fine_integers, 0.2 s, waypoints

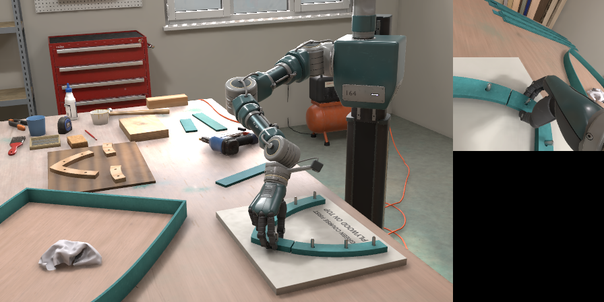R 721 -49 34, 7 11 -99, 99 -11 6, 30, tips 16 25 124, 24 70 126, 6 70 125, -10 43 56, -22 41 51. Base. Camera 1854 389 684, -85 -42 -32, -43 90 -4
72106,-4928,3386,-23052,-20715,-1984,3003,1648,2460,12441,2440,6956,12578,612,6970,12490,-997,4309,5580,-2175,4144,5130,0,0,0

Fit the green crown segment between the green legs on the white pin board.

72084,-5568,3216,-23180,-20666,-1899,1572,1442,4858,11740,2215,5461,12133,555,5661,12008,-1010,4339,5558,-2087,4014,5258,-8,9,-7
